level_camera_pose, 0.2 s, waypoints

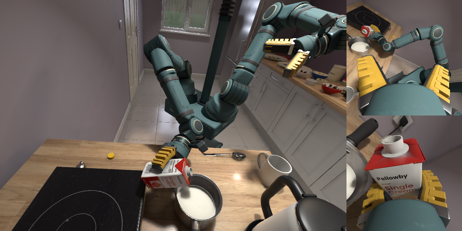R 13 382 255, -45 15 -88, -46 -88 9, 52. L 317 102 483, -89 45 1, -16 -33 93, 87. Camera 511, 6 58 82, 99 -10 0
R503596314455515412454412509052 L579526371411545501484467593087

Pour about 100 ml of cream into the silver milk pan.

R503595314455515412453412509043
